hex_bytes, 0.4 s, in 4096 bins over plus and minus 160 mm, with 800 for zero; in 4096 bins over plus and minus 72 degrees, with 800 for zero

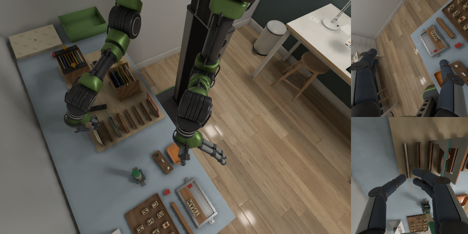R -318 775 284, 7 100 5, 84 -8 53, 13, tips 0 -15 146, 12 14 147, -12 14 147. L 148 599 110, 52 71 -46, -81 59 0, 126, tips 0 75 145, 12 -74 147, -12 -74 147. Base. Camera 917, 9 91 41, 100 -9 0

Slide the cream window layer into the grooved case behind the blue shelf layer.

8057FF839800800800E608008008008008008008008008007FB7FD7FC800800800000800800800800800800800800800800800800
